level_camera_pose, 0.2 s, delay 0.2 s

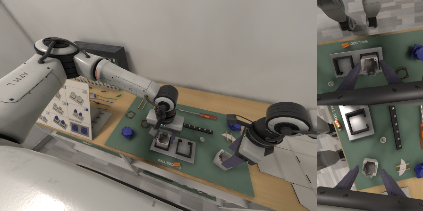R 289 456 140, 0 100 0, 66 0 75, 75. L 24 471 224, 0 100 0, -95 0 30, 68. Base. Camera 546, 0 74 68, 100 0 0
R572614285500600500566500575075 L506618306500600500405500530068 B500500500

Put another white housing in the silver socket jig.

L506610306
